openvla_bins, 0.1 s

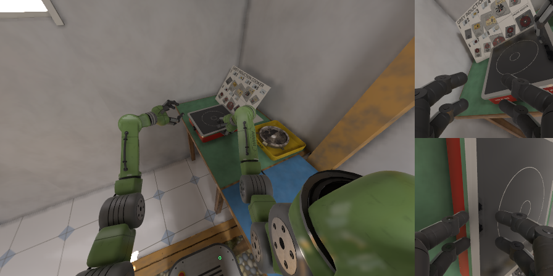R 96 -68 849, -28 14 95, -35 -94 3, 30, tips 19 -25 147, 18 22 147, -18 22 146, -18 -26 147. L -158 -142 729, 56 -35 75, 47 88 6, 39, tips 18 28 147, 18 -28 147, -18 -27 146, -18 28 147. Base. Head -20 46. Camera 648, 0 -70 -72

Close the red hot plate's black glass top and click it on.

125 118 126 128 128 128 48 128 128 128 128 128 128 128 128 128 128 130 128 128 128 128 128 128 128 79 128 128 128 128 128 128 128 128 128 128 128 128 128 128 128 128 128
